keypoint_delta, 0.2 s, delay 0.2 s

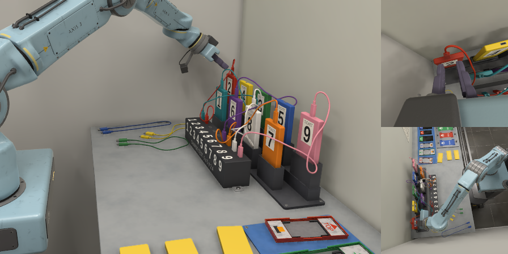R 108 194 1256, 76 63 15, 19 0 -98, 21. Base. Camera 1212, 1 31 95, 100 -3 0

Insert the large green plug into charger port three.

R435462480455543491456543491
